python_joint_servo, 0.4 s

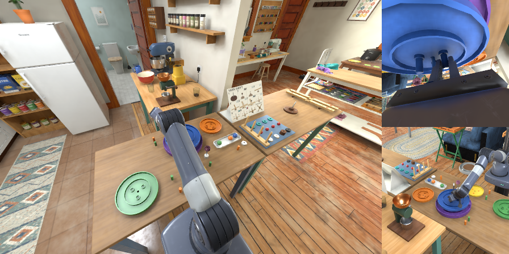R joints 2 70 41 -37 85 118, 641 -156 97, -24 -60 -77, 93 -36 -1, 18. Torso joints 516. Base. Head -30 42. Camera 15 112 749, 64 -37 -67, -49 -87 0
arm.servo_j([0.037, 1.228, 0.724, -0.651, 1.487, 2.061])
arm.gripper.move(0.018)
torso.move(0.516)
base.move(0.000, 0.000, 0.000)
head.move(-0.516, 0.734)

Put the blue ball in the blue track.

arm.servo_j([0.029, 1.222, 0.711, -0.648, 1.506, 2.055])
arm.gripper.move(0.026)
